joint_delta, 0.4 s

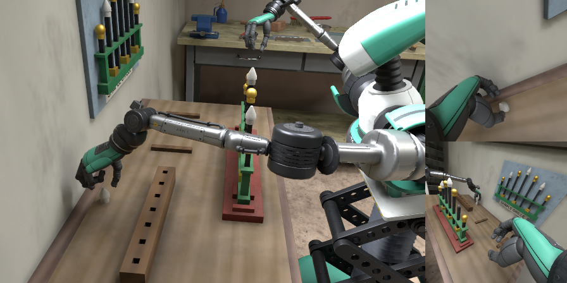R joints 126 98 -74 98 132 -84 -14, 427 -394 279, 1 42 -91, 84 49 24, 24, tips 15 27 124, 24 66 125, 6 66 125, -10 40 66, -21 39 60. L joints 114 22 -103 42 87 -54 38, 801 199 71, 3 -13 -99, -98 -18 -1, 37, tips 14 -21 125, 24 -73 126, 6 -73 125, -10 -40 66, -21 -39 60. Torso joints 129. Base. Camera 497 935 615, 5 -88 -48, -100 -8 5

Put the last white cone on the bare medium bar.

R500500500500500500500501t500501499i500499500m500501501r500500500l500500499 L475499500500487518514496t501496500i500504500m500502500l499500499 B500500500
